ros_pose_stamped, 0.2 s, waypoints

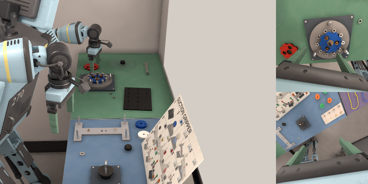R 436 -345 390, 0 0 -100, 0 -100 0, 110. L 212 610 96, 0 1 -100, 0 -100 -1, 98. Base. Camera 855 -1240 1047, -18 85 -50, 97 23 4
right_pose: {position: {x: 0.4360, y: -0.3453, z: 0.3896}, orientation: {x: -1.000, y: 0.000, z: 0.001, w: 0.001}}
right_gripper: {position: 0.1100}
left_pose: {position: {x: 0.2117, y: 0.6105, z: 0.0965}, orientation: {x: -1.000, y: 0.000, z: 0.001, w: 0.003}}
left_gripper: {position: 0.0978}
base: {forward: 0.0000, left: 0.0000, turn_left: 0.000}

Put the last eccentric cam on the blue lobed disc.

right_pose: {position: {x: 0.4356, y: -0.3449, z: 0.3899}, orientation: {x: -1.000, y: 0.000, z: 0.000, w: 0.000}}
left_pose: {position: {x: 0.2114, y: 0.6108, z: 0.0963}, orientation: {x: -1.000, y: 0.000, z: 0.001, w: 0.002}}
base: {forward: -0.0185, left: 0.0258, turn_left: -0.002}
